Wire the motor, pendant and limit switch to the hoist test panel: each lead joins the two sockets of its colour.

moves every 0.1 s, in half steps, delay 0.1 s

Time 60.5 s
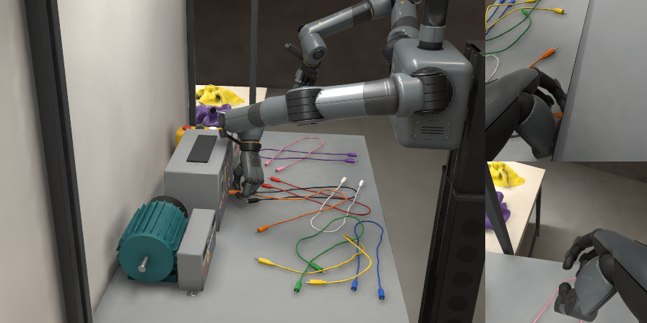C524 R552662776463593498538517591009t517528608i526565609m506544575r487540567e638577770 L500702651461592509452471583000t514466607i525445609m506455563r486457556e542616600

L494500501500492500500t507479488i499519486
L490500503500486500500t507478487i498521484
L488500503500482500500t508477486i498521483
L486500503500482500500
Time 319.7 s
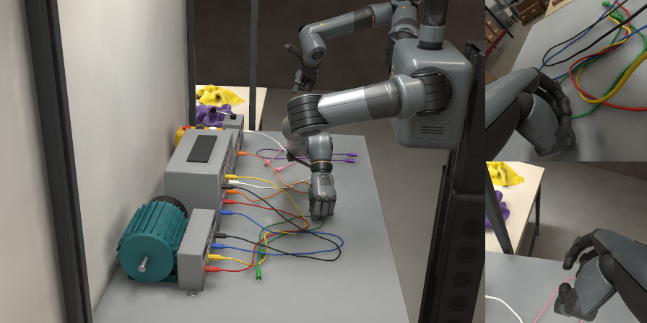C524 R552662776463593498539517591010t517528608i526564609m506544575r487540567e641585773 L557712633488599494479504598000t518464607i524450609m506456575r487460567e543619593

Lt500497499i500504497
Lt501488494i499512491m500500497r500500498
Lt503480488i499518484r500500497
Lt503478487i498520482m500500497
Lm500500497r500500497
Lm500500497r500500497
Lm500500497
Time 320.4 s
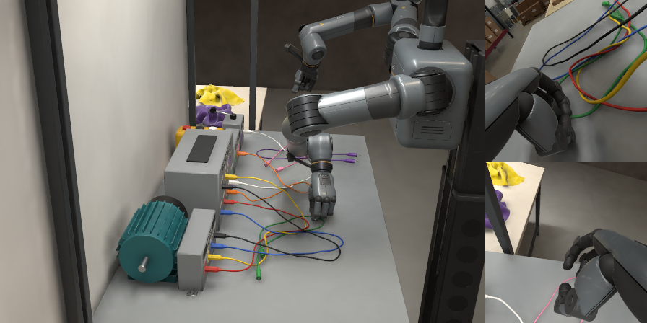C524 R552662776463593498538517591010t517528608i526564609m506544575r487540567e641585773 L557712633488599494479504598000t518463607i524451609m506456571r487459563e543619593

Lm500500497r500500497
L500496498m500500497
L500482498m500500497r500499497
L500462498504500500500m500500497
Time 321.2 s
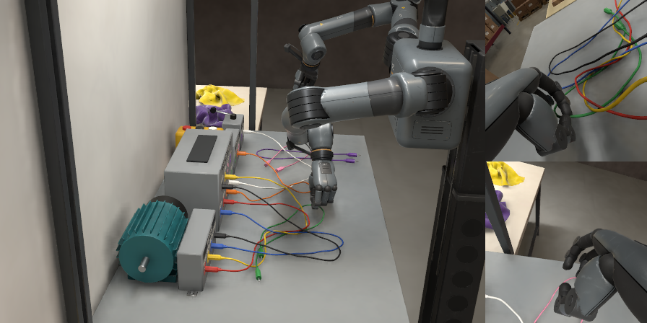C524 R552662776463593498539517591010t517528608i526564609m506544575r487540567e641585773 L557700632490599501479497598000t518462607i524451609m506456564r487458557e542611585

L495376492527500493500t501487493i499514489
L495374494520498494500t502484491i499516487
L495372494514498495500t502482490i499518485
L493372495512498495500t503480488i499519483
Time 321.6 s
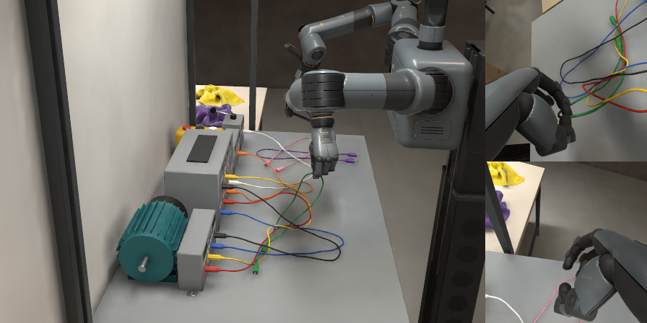C524 R552662776463593498538517591010t517528608i526564609m506544575r487540567e641585773 L556670631495597522478477595000t518462607i524451609m506455563r486457556e551591563

L491372495514498497500t503478486i498521481
L493372495514498497500
L493370493512498495500e543452468
L493372493512498495500e540456474
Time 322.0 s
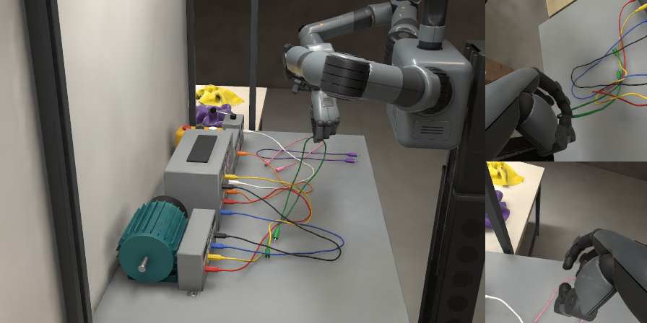C524 R552662776463593498539517591010t517528608i526564609m506544575r487540567e641585773 L555645631496595531477469592000t518462607i524451609m506455563r486457556e558583555

Re502506502 L491372495512498497500e536464478
L491380495512498497500e529470487
L493398495510498497500e521476492
L494420497508498497500
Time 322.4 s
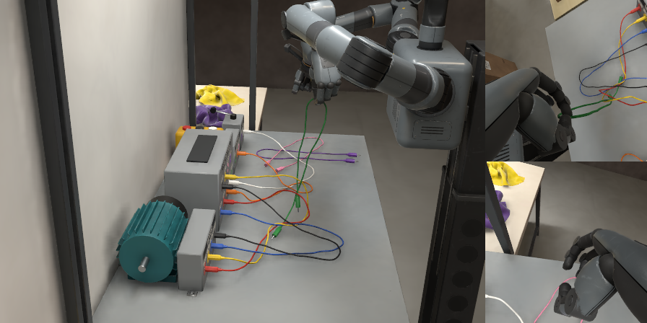C524 R552662776463593498538517591010t517528608i526564609m506544575r487540567e641586773 L554618629498592539475461589000t518462607i524451609m506455563r486457556e566575551

L496440498506500497500
L498458498504500498500
L498470498
L498482500502500500500
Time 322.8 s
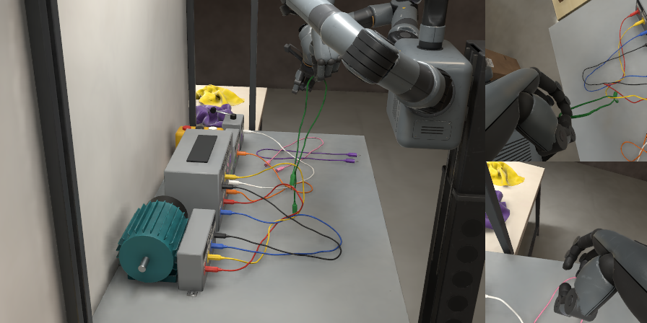C524 R552662776463593498539517591010t517528608i526564609m506544575r487540567e641586773 L553604629500590544474458587000t518462607i524451609m506455563r486457556e568572550

L500492500
hold
hold
hold
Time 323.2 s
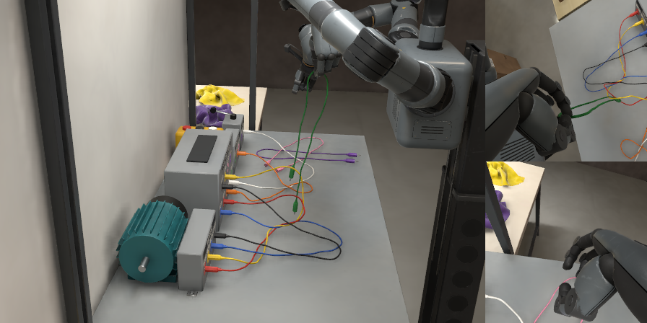C524 R552662776463593498539517591010t517528608i526564609m506544575r487540567e641586773 L553601629500590545474457586000t518462607i524451609m506455563r486457556e568572551

hold
hold
hold
hold
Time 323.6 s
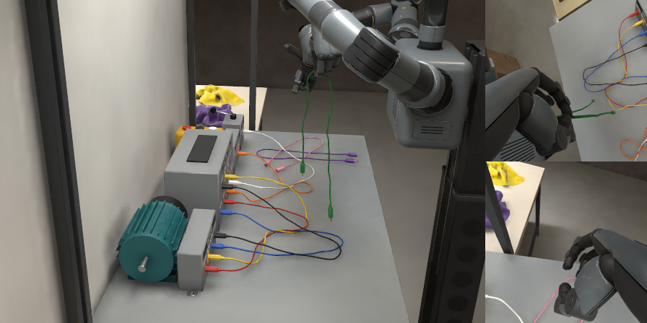C524 R552662776463593498539517591010t517528608i526564609m506544575r487540567e641586773 L553601629500590545474457586000t518462607i524451609m506455563r486457556e568572551

hold
hold
hold
hold
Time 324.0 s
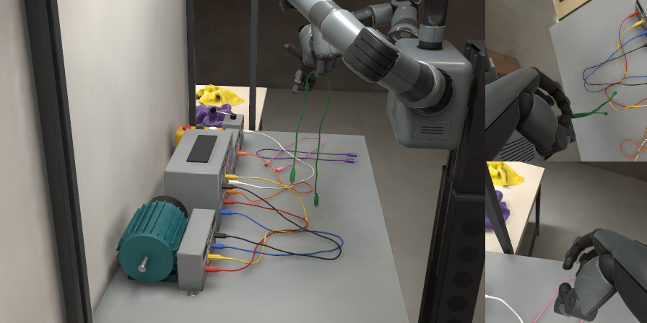C524 R552662776463593498539517591010t517528608i526564609m506544575r487540567e641586773 L553601629500590545474457586000t518462607i524451609m506455563r486457556e568572551

hold
hold
hold
hold
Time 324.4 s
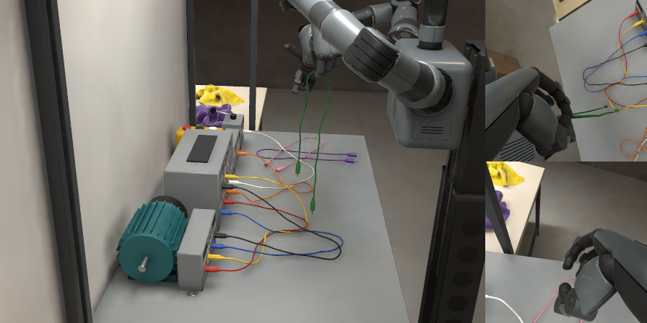C524 R552662776463593498539517591010t517528608i526564609m506544575r487540567e641586773 L553601629500590545474457586000t518462607i524451609m506455563r486457556e568572551

hold
hold
hold
hold
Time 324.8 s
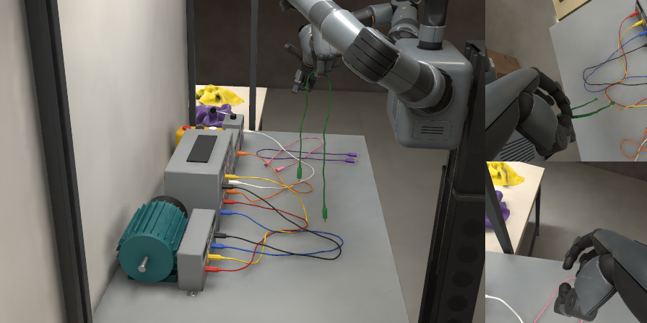C524 R552662776463593498539517591010t517528608i526564609m506544575r487540567e641586773 L553601629500590545474457586000t518462607i524451609m506455563r486457556e568572551

hold
hold
hold
hold
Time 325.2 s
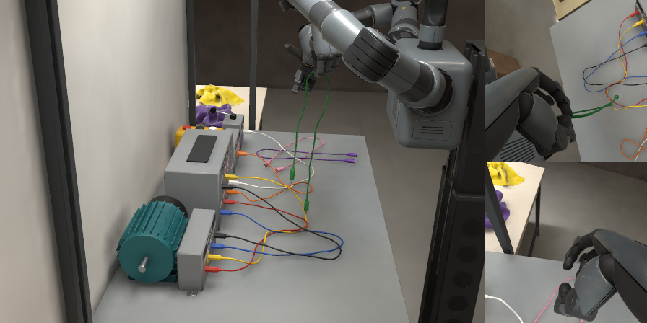C524 R552662776463593498539517591010t517528608i526564609m506544575r487540567e641586773 L553601629500590545474457586000t518462607i524451609m506455563r486457556e568572551

hold
hold
hold
hold
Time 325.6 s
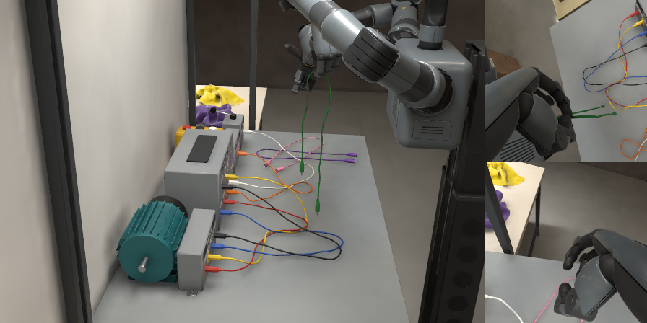C524 R552662776463593498539517591010t517528608i526564609m506544575r487540567e641586773 L553601629500590545474457586000t518462607i524451609m506455563r486457556e568572551

hold
hold
hold
hold
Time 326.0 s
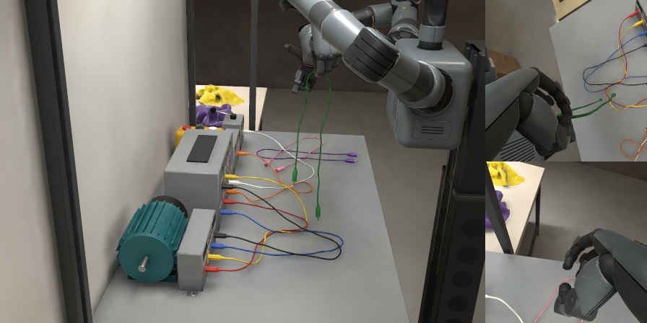C524 R552662776463593498539517591010t517528608i526564609m506544575r487540567e641586773 L553601629500590545474457586000t518462607i524451609m506455563r486457556e568572551

hold
hold
hold
hold
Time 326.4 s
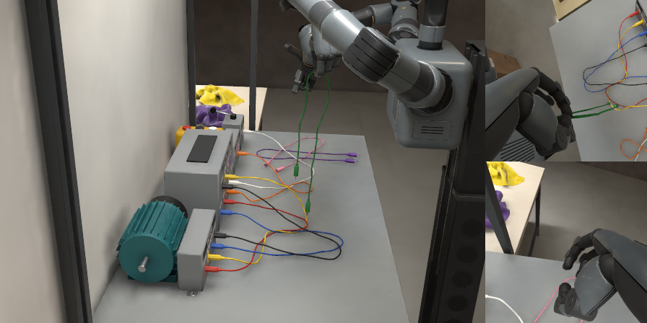C524 R552662776463593498539517591010t517528608i526564609m506544575r487540567e641586773 L553601629500590545474457586000t518462607i524451609m506455563r486457556e568572551

hold
hold
hold
hold
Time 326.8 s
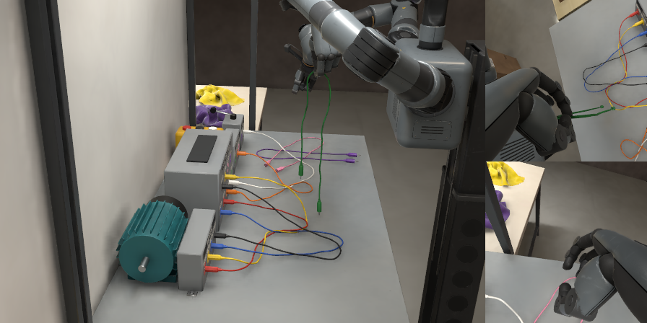C524 R552662776463593498539517591010t517528608i526564609m506544575r487540567e641586773 L553601629500590545474457586000t518462607i524451609m506455563r486457556e568572551

hold
hold
hold
hold
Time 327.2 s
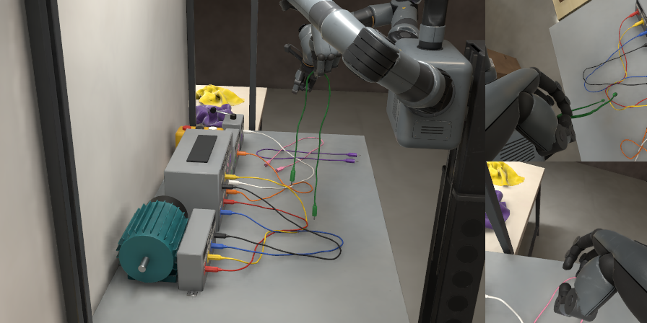C524 R552662776463593498539517591010t517528608i526564609m506544575r487540567e641586773 L553601629500590545474457586000t518462607i524451609m506455563r486457556e568572551

hold
hold
hold
hold
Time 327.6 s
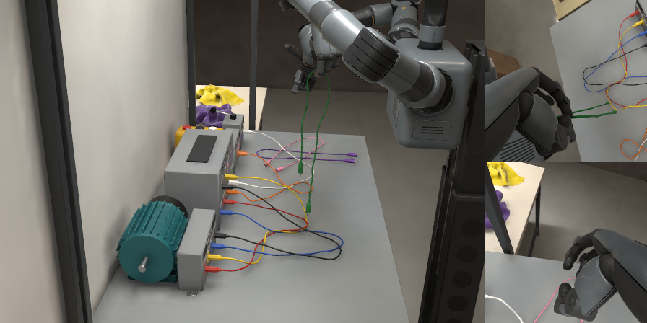C524 R552662776463593498539517591010t517528608i526564609m506544575r487540567e641586773 L553601629500590545474457586000t518462607i524451609m506455563r486457556e568572551

hold
hold
hold
hold
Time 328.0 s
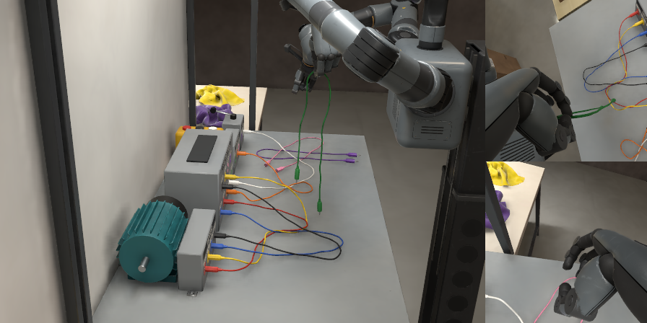C524 R552662776463593498539517591010t517528608i526564609m506544575r487540567e641586773 L553601629500590545474457586000t518462607i524451609m506455563r486457556e568572551

hold
hold
hold
hold
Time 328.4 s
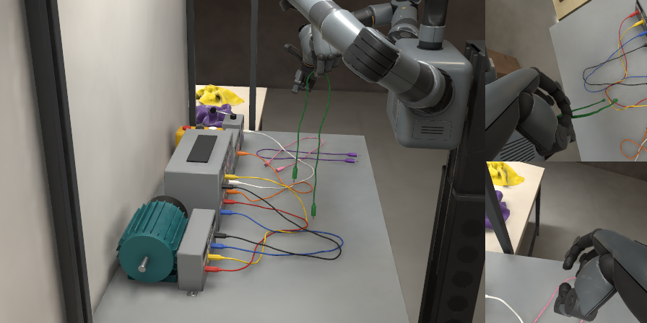C524 R552662776463593498539517591010t517528608i526564609m506544575r487540567e641586773 L553601629500590545474457586000t518462607i524451609m506455563r486457556e568572551

hold
hold
hold
hold
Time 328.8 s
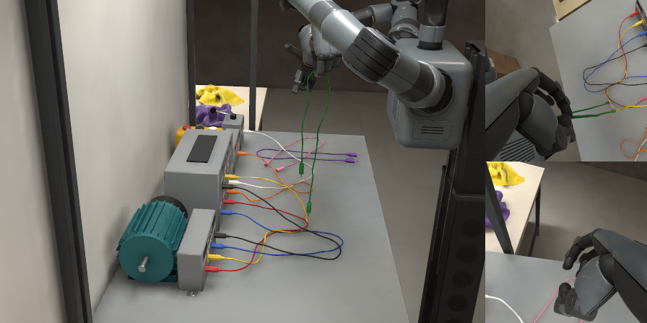C524 R552662776463593498539517591010t517528608i526564609m506544575r487540567e641586773 L553601629500590545474457586000t518462607i524451609m506455563r486457556e568572551

hold
hold
hold
hold
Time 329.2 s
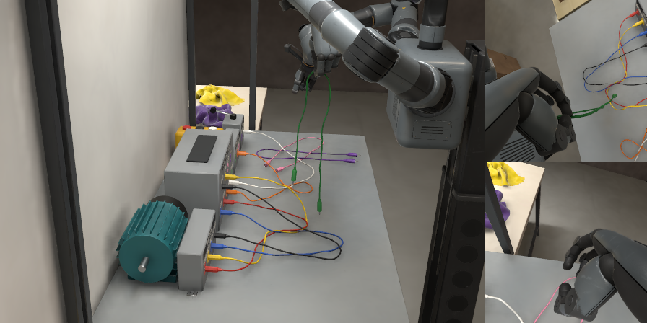C524 R552662776463593498539517591010t517528608i526564609m506544575r487540567e641586773 L553601629500590545474457586000t518462607i524451609m506455563r486457556e568572551

hold
L505500508
L510500517500498500500
L513500529
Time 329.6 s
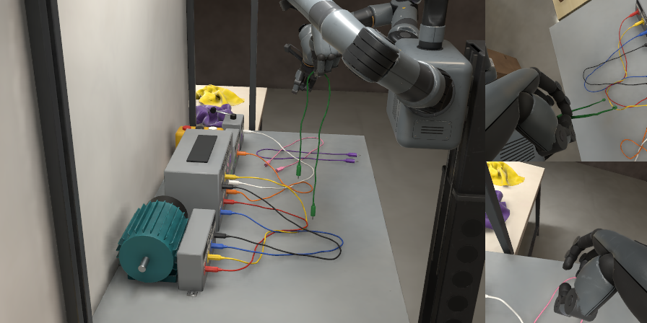C524 R552662776463593498539517591010t517528608i526564609m506544575r487540567e641586773 L553601629500590545474457586000t518462607i524451609m506455563r486457556e568571551

L516500539
L523500550t502482490i499518485r500499500
L528498558t501486493i499515489m500499499r500499499e478480544
L533498567502498500500t500490495i499511492
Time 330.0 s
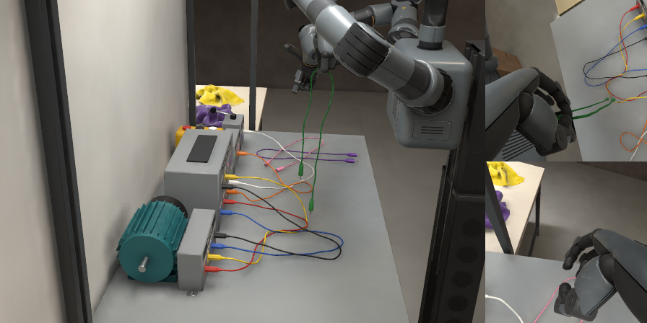C524 R552662776463593498539517591010t517528608i526564609m506544575r487540567e641586773 L557601637499590544473457586000t518462607i524451610m506455563r486457556e564570557

L537500577
L541500589500498500500t501488494i499512490m500500501r500500501
L545500596t501486492i499514488
L548500604502498500500t501488494i499513490e487472600
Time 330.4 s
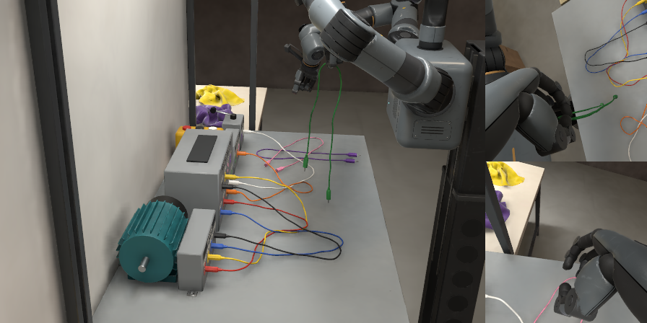C524 R552662776463593498539517591010t517528608i526564609m506544575r487540567e641586773 L564601654499590544472457586000t518463608i524451610m506454562r486457555e558565572

L550502608502498500500t501486492i499514488e496472605
L547506596502498500500t502484491i499516487e501480596
L538512581502498500500t502482489i499518485
L526518560502498500500t503480488i499519483
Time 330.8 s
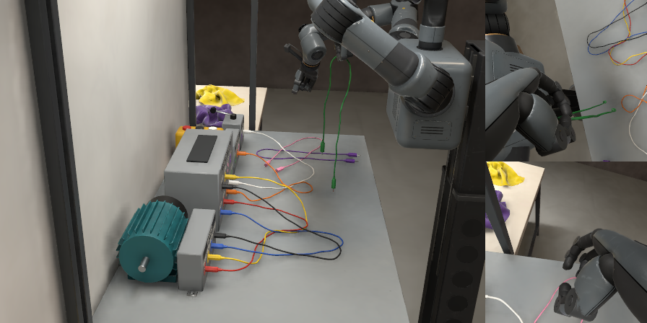C524 R552662776463593498539517591010t517528608i526564609m506544575r487540567e641586773 L575602676498590544470458586000t518462608i524451610m506454563r486457556e556559595

L516522543t503478486i498521481
L506528524502498500500
L499534506t502482489i498518484
L489542487t501486492i499515488m500500499r500500499
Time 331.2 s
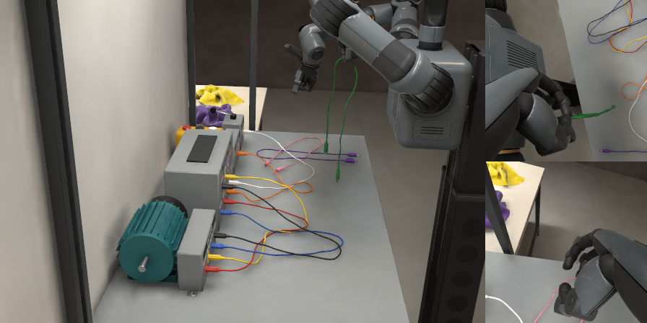C524 R552662776463593498539517591010t517528608i526564609m506544575r487540567e642586773 L579607687498590544469458585000t518462608i524451610m506454563r486457556e556560605

L479548470500498500500t501490494i499512491
L471554452
L464560435498500500500
L458566420m500500501r500500501e489526423
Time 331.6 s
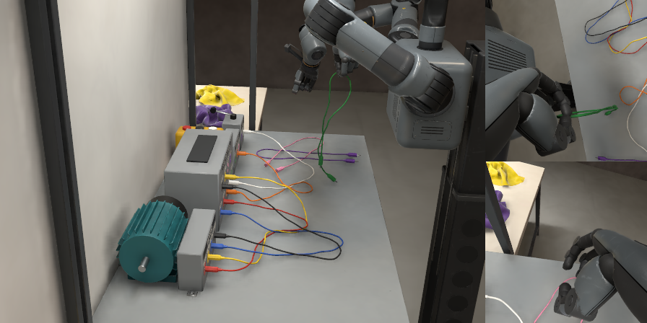C524 R552662776463593498538517591010t517528608i526564609m506544575r487540567e642586773 L574619679497590544468457585000t518463608i524451610m506454562r486457555e552566595

L457570410496500500500t501487493i499513489
L465572407494498501500t502485492i499515488
L473576410494498501500t502483490i499517486
L482580413492500503500t503481489i499519484
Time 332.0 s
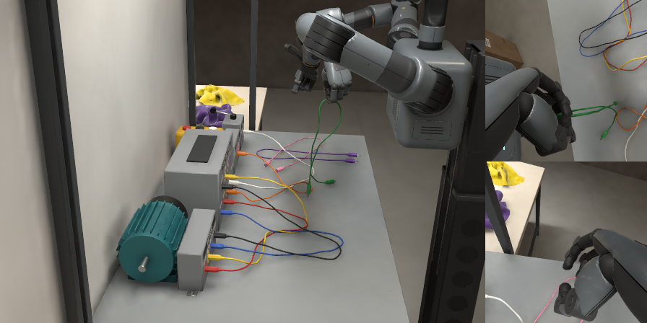C524 R552662776463593498538517591010t517528608i526564609m506544575r487540567e641586773 L566633662497591542468459585000t518463608i524451610m506454563r486457556e551571581

L488582415490500503500t503479487i499520482
L498584416490500501500t503478486i498521481
L506586417488500501500
L514588418486500503500e511526463
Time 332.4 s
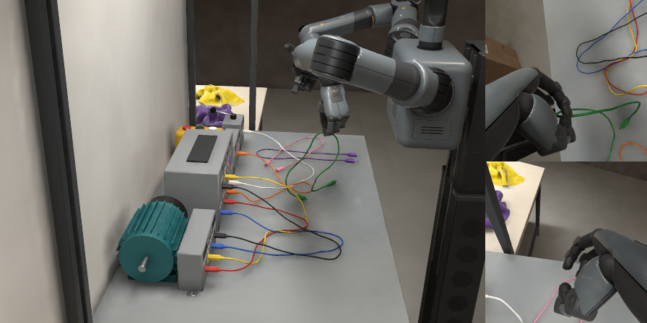C524 R552662776463593498538517591010t517528608i526564609m506544575r487540567e641586773 L563651644496593537468464588000t518462608i524451610m506454563r486457556e553579566

L523588422486500503500e509524471
L533590425486500501500e504530478
L539590426486498501500
L543590422486498501500
